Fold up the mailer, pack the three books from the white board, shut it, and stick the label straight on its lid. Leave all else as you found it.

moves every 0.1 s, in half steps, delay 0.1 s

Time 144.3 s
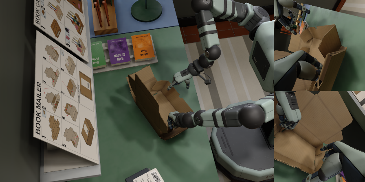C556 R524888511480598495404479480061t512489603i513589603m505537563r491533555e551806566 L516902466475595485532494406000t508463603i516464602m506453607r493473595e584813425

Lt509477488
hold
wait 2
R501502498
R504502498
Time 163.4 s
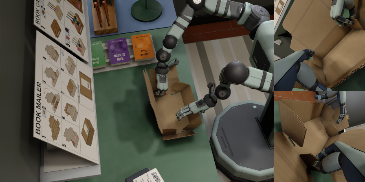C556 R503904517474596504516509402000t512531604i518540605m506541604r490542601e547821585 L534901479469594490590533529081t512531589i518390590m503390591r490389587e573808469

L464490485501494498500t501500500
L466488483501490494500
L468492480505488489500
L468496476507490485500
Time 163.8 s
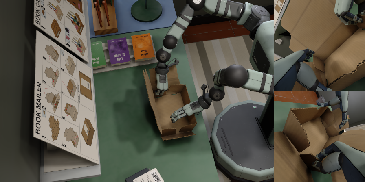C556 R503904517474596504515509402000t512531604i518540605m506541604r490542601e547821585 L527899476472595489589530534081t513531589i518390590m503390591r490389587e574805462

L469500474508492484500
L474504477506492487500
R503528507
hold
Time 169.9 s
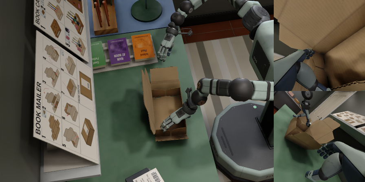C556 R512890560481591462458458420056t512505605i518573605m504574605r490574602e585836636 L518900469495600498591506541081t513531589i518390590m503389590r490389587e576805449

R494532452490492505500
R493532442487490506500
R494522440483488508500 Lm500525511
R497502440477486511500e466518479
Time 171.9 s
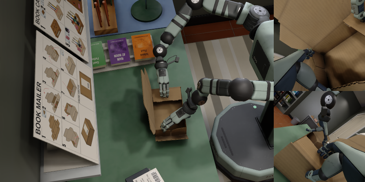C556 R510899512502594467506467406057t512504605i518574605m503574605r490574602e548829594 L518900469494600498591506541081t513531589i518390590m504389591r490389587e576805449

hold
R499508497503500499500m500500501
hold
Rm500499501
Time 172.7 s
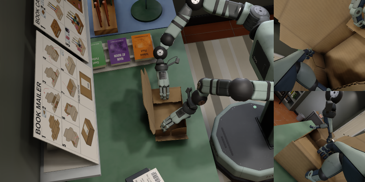C556 R510900512501596473506473404057t513504605i518572605m503574606r490571602e548827592 L518900469494600498591506541081t513531589i518390590m504389591r490389587e576805449

R500526504512502500500t500508500i500497500r500498500
R500526504512502500500
R501526503514500499500t500508500i500496500m500498500r500499500
R499524502519500500500t500506500i500494500m500496500 Lm498525509
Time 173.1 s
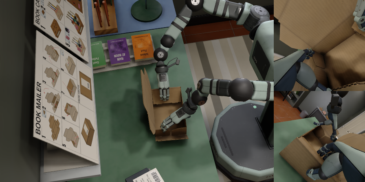C556 R510905513501599483506483402048t513510605i518570605m504573606r490568602e547825588 L518900469495600498591506541081t513531589i518390590m504389591r490389587e576805449

R500522500523500500500t500505500m500496500
R500518500527500502500t500505500i500494500m500496500
R501516498527500502500t500505499m500496499r500499500 Lt501500499
R501512498525500501500t500505499i500495499m500496499
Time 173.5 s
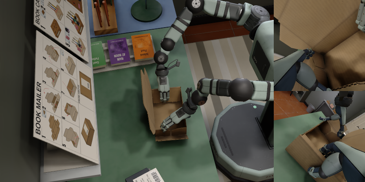C556 R510908514500600501506501400039t513515605i518565605m504568605r490568602e546821580 L518900469495600498591506540081t513531589i518390590m503389590r490389587e576805449

R500510500519500500500t500506499i500495499m500496499
R499506502504500500500t500506499i500494500m500497500r500499500 Lt501500500
R498504503489500498500t501508499m500497500
R499502506479500499500t501509499i500494500m500497500r500498500
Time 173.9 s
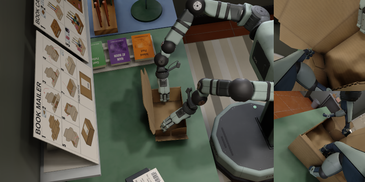C556 R510908515500600505506505400032t513518604i518562605m504563605r490567602e546820578 L518900469494600498591506540081t513531588i518390590m503389590r490389587e576805449

R498500508473500498500t501509499i500493499m500496500
R499500509471500498500t500510498i500490498m500496499 Lt501500501
R498502508472500499500t500510498i500490498m500495500r500498500
R498502508475500499500t500511498i499490498 Lt501500501
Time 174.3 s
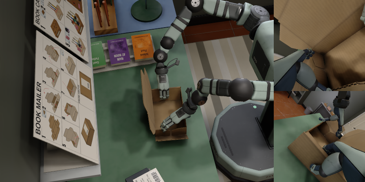C556 R510908516501599487506487401023t513523603i518558605m504560604r490565602e547824586 L518900469495600498591506540081t513531588i518390590m503389590r490389587e576805449

R498500508475500499500t501511498i499490498m500496500r500498500 Lm500526509
R499502506479500499500t501511497i499490498m500496499r500497500 Lt501500500
R498502503485500498500t501512496i500489497m500495499
R498502499491500499500t500512496i500489497m500495499r500497499
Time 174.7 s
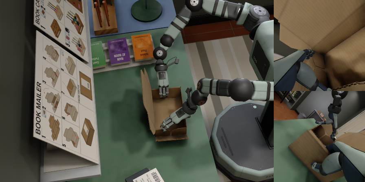C556 R509908517502596471506471405011t514530603i517552604m504554604r490562602e548832594 L518900469495600498591506540081t513531589i518390590m503389590r490389587e576805449

Rt500512496i500490497m500496499r500497499 Lt501500500
Rt500513495i500491497m500497499
Rt501515494i499491497m500497499
R500502496t501516494r500498500
R500510496494500499500t501517493i499490496m500497499
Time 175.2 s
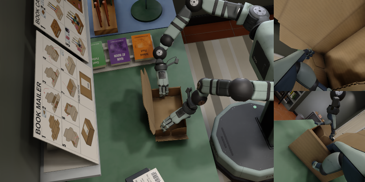C556 R509908517502595469506469405005t513531602i517548604m504550603r490559601e548832595 L518900469495600498591506540081t513531589i518390590m503389590r490389587e576805449

R498520499487500499500t502519492i500488495m500496499r500498500 Lm499526510
R500528500486500501500t502520491m500496499r500498500
R499536502488500500500t502521491i500487495m500496499
R499542502t502523490m500496499r500498500
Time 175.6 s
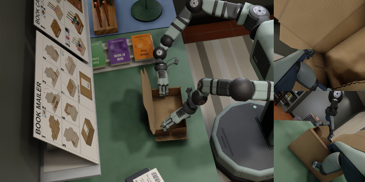C556 R509908517501592462506462408005t514531602i518548604m504549603r490556601e548836596 L518900469495600498591506541081t513531589i518390590m503390591r490389587e576805449

R502548501t502524489i499486495r500498500
R502552501t502525488m500496498r500498500
R502558501500500496500t502526487i498485494m500495498r500498500 Lt499500500
R503560499503500495500t502526487i498484494r500497500 Lm500524509
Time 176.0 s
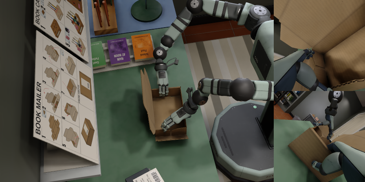C556 R509909517500592462506462408005t515531602i518549604m503549603r490554601e548837596 L519900469494600498591506541081t513531589i518390590m503391591r490389587e576806449

R503562499505500496500
R501562498503500495500 Lm500523508
Rr500497499
Lm499522508
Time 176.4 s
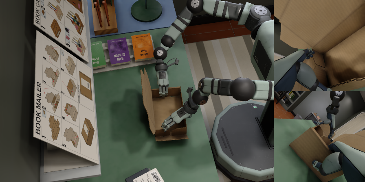C556 R509909517500593464506465407004t514533601i516549604m503549604r490552601e548836595 L519900469495600498591506541081t513531589i518390590m504392592r490389587e576806449

Lm499520508
hold
Lm500519508
Lm500518508
Lm500517508
hold
Lm500516508
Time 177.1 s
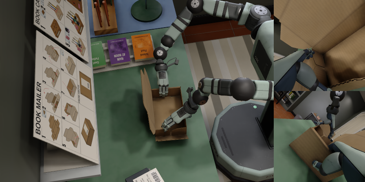C556 R509909517500593464506464407004t514532601i516549604m503549604r490551601e548836595 L519900469495600498591506541081t512531589i518390590m503392592r490389587e576806449

hold
Lm500515508
hold
Lm500515508
R502556497506500494500 L504512500504504490500m500515508
R500548496513500494500 L508486502501508498500m500514508
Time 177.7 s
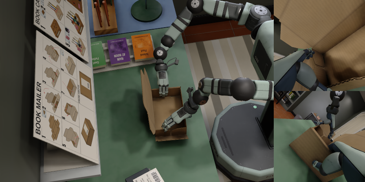C556 R509909517500594465506465407004t514533601i516549604m503549604r490551601e548835595 L520900469495600498591505541081t512531589i518390590m503391592r490389587e576805449

R501540494517500496500e497494486 L510460504499514506500m500513506
R504528490518500497500e497492486 L508440502497522512500m500499500
R507516493518500497500e496478479 L505446496499528513500m500489494
R506510494517500499500e498472477 L500468488501532510500m500487493
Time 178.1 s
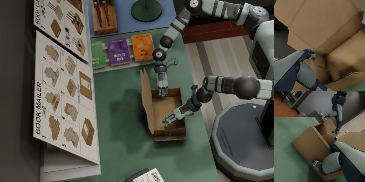C556 R509910517501597475506475403003t514534601i515549604m503550604r490551601e547832593 L521892470489599497594512531081t512531589i518390590m503404599r490389587e581799446

R507508497514502499500i501482492e498480485 L499482483503536507500m500490494
L499486483503538507500
Rr500499500 L499488483503538507500m500497498
R504510500 L498492485503536507500e537520431
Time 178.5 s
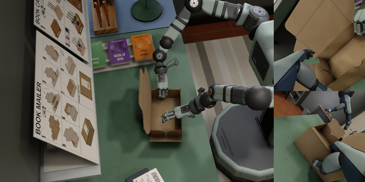C556 R509910517501599484506484401003t514534601i514550605m503550604r490550601e547828590 L520886467482598502598518503081t512531589i518390590m503390592r490389587e591797428

L496492483503536507500e536524438
L496492483501538506500e532524447
L496492483501538506500
L494492482503536507500
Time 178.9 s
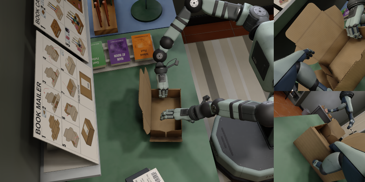C556 R509910517501599484506484402003t514534601i514550605m503550604r490550601e547828590 L519883464480598509595522477081t512531589i518390590m503389591r490389587e598803416

L496492483503536507500
L496492483501538506500
L496492483502538504500
L495492485502536504500
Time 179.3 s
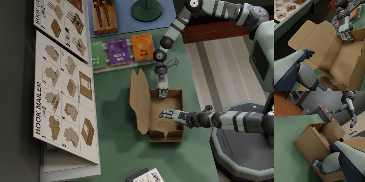C556 R509910517501599484506484402003t514534601i514550605m503550604r490550601e547828590 L518881460480597516584526452081t512531589i518390590m503389591r490389587e602807411

L493490484503536507500
L494492482503536507500
L496492479503536507500
L496494479501536506500
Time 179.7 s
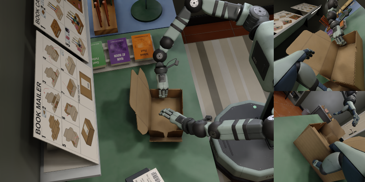C556 R509910517501599484506484402003t514534601i514550605m503550604r490550601e547828590 L516878457481595524567530432081t512531589i518390590m503389591r490389587e601810410

L496494472503536507500
L499496464503536507500
Ri503481491 L508508441506522506500
L516522421506504506500
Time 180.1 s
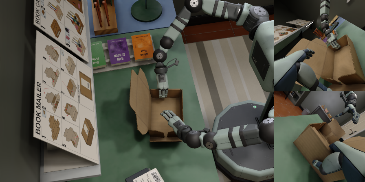C556 R509910517501599483506483402003t514534601i514550605m503550604r490550601e547828590 L515877450483594530546534418081t512531589i518390590m503389591r490389587e599816409

L521532405507488504500
L524534404507480504500
Rt500524487i499482492 L524534416507478504500
L518528429505480503500
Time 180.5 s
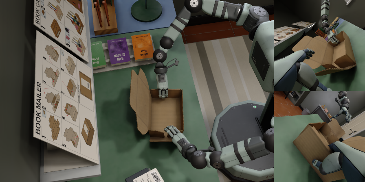C556 R509910516501599484506484402003t516534602i518550605m503550604r490550601e547828590 L519882433479592533550539423081t512531589i518390590m503389591r490389587e604821403

L510518457503488502500
L505508484
hold
hold
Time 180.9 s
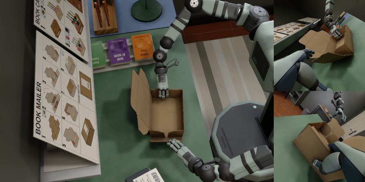C556 R509910516500599484505484402003t516534602i520549605m503550604r490550601e547828590 L521886422474590534556543429081t512531589i518390590m503389591r490389587e609825400

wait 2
L502500504
L504498505
hold
L501500503
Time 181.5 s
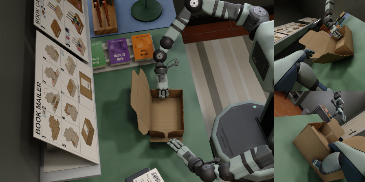C556 R509910516501599484505483402003t516534602i520550605m503550604r490550601e547828590 L521886423474591534556542429081t512531589i518390590m503389591r490389587e609825400

hold
Ri496481491
Lt500499500i500501501
Lt500495505i500506506m500504503r500502502
Lt502489510i500515512m500509508r500507506
Lt501483512i500515511m500517512r500513510
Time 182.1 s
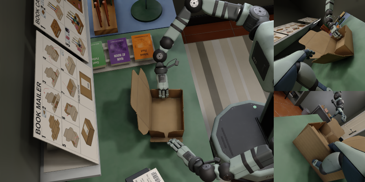C556 R509910516501599484505483402003t516534602i520550605m503550604r490550601e547828590 L521886423474591534556543429081t513529592i518393593m503391592r490390589e609825400

Lt500484510i500514509m500513510r500515511
Li500509504m500511506
Lm500507503r500508505
Ri497480490r500499500 Li500502501r500506503
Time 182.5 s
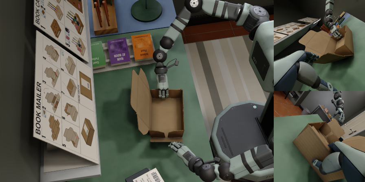C556 R509910516501599483505483402003t516534602i520550605m503550604r490550601e547828590 L521886423474591534556543429081t513511603i518410604m503408604r490406601e609825400

Li500502501m500503501
R504510505503496499500 L510502506500496500500t500496501i500509501m500505500r500506501
R503508507503494499500i500481491r500498500 L521502511500492500500t500493501i500513501m500508500r500508500
R504508509503492499500 L529500513500490500500t500490501i500512500m500510500r500510500e538486488
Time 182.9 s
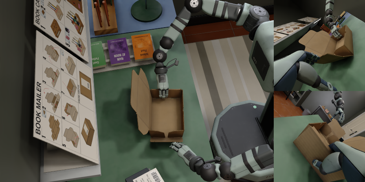C556 R509910516501599484507484402003t515534601i516550605m503550604r490550601e547828590 L522886424473591533558542430081t513509604i518417605m503413605r490412603e610824400

R503508511500492500500 L530500516500490500500t500490500i500504500m500511500r500511500
R503506511500492500500 L532500517500488500500t500494500i500503500m500506500r500504500
R502506513503492499500 L532500517498488499500t500495500m500505500r500504500
R503506511503492499500 L532500517500490500500t500495500i500505500m500502500r500503500
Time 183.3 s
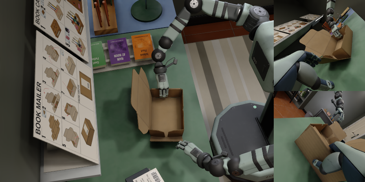C556 R509910518502599484514484402002t515535601i515551605m503550604r490549601e547828589 L529886427470591530564542436061t513498604i518425605m503424605r490422602e621821396

R502506508501492498500r500498500 L530502516500490500500t500487500i500508500m500504500
R502508508500490500500 L530502516500488500500t500497500i500501500m500501500
R502508508502490501500 L530500516500488500500t500502500i500497500
R503508511503490499500r500498499 L530500516500488500500
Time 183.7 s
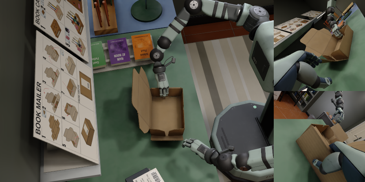C556 R509910519503599484521484404002t515535601i515551605m503550604r490548602e546828588 L536886430468591528569543442052t513492604i518428605m503426605r490425602e629821395

R503510511501490498500 L529500518500490500500
R502510508500492500500 L524500515500492500500
hold
L502502504
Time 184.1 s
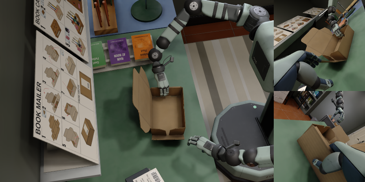C556 R509910520504599484526484405002t516536601i514551605m503549604r490547601e546829587 L540886432466590526573543446056t513494604i518426605m503426605r490425602e635823394

hold
Rt499522488
hold
L497502501500502500500
L485510491499510502500
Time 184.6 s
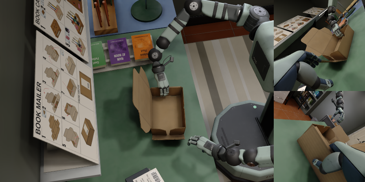C556 R509910520504599484526484405002t516536601i514551605m503549604r490547601e546829587 L540886432466590526572543446056t513495604i518426605m503426605r490425602e635823394

L471518482501520503500
L459526475502530501500
L450530471503534502500
Rt498522488 L444530477502534504500
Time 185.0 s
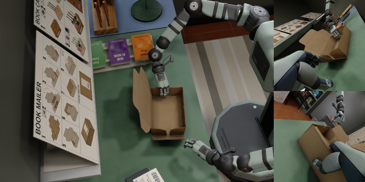C556 R509910520504599484526484405002t516536601i514551605m503549604r490547601e546829587 L535889428469590531564544437056t513495604i518426605m503426605r490425602e625823395

L444526489502530504500
L443520505504522505500
L445514520507514504500
L449508530509512505500
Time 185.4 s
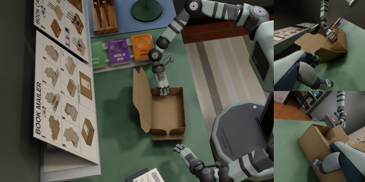C556 R509910520504599484526484405002t516536601i514551605m503549604r490547601e546829587 L521894426475588541547548426056t513495604i518426605m503426605r490425602e603836402

L456502537510512506500
L473488547517512510500
L488478558522516514500
Rt497522488 L495476562521522511500
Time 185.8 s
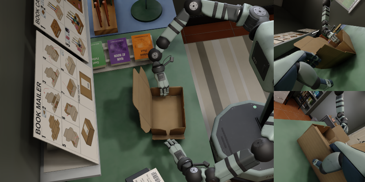C556 R509910520504599484526484405002t516536601i514551605m503549604r490547601e546829587 L513892435475581552537558427056t513495604i518426605m503426605r490425602e596846406

L492480566518526509500
L491488567517528506500
L493494569516530505500
L492504566510530504500
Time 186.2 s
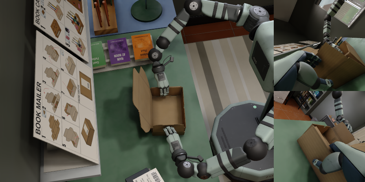C556 R509910520504599484526484405002t515536601i514551605m503549604r490547601e546829587 L512888450482572567519570431056t513495604i517427605m503426605r490425602e588855415

L490512562502530501500
L493520554489526498500
L495522546478518498500
L498522534468512499500
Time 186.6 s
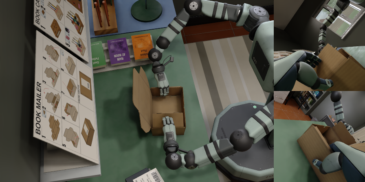C556 R509910520504599484526484405002t515536601i514551605m503549604r490547601e546829587 L511891461496573568505568427056t513495604i517427605m503426605r490425602e579858427

Rt496522487i502479490 L500522526463506499500
L500522519463504499500m500500501
L502524515463504499500
L501528514463504499500
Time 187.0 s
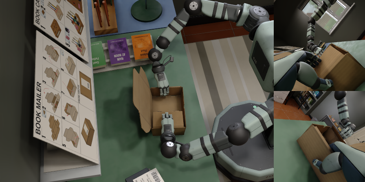C556 R509910520504599484526484405002t515536601i517551605m503549604r490547601e546829587 L510896466500588548501548412056t513495604i517426605m503426605r490425602e576848428

L500526512465504500500
L501516506478502501500
Ri499477489m501495498 Lm501500500
hold
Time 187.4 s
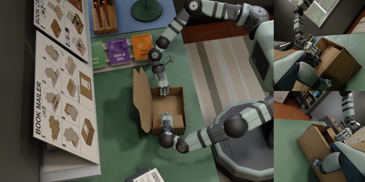C556 R509910520504599484526484405002t515536601i517552605m503549604r490547601e546829587 L510900467500596529499529404056t513495604i517426605m503426605r490425602e574842431

hold
L498504503494498499500t500498500i500501500r500501500
L494506506488498500500t500495500r500504500
L495512504488498500500m499500500
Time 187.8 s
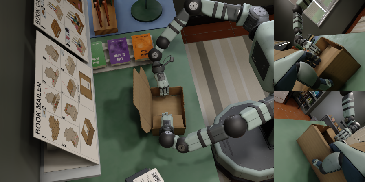C556 R509910520503599484525484405002t515536601i518551605m504549604r490547601e546829587 L510900467500596527500527404056t513494604i518426605m504425605r490426602e573840432

L498522499488500500500t500495500r500504500
L501526498488500500500t500494500i500505500m499502500r500503500
L501526498486500501500t500494500r500501500
L503522499481500500500t500494500i500506501m500504500r499501500
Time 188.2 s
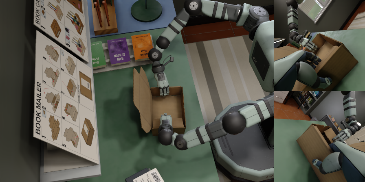C556 R509910520503599484525484405002t516536601i518551605m504549604r490547601e546829587 L509904466500598519500519402049t513489605i518428605m503426605r490430602e572839435

L503518499477500500500t500494499i500505500m500504500r500502500
L502514501475500499500t500495499i500505500m500504500r500501500
L502512501472500499500t500495500i500505500m500503500r500501500
L503510499474500500500t500495500i500505500m500503500r500501500
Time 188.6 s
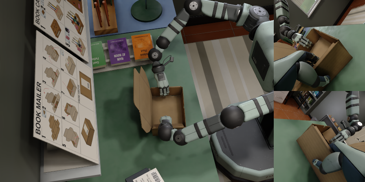C556 R509910520503599484525484405002t516536601i518551605m504549604r490547601e546829587 L509907465500600502500502400040t513484604i518433605m503430605r490432602e570832440

L503506499481500500500t500494500i500505500m500503500
L502504497497500501500t500492498i500506499m500504499r500501500
L502502497512500500500t500491498i500507499m500505499r500502500
L501500494521500501500t500490498i500507499
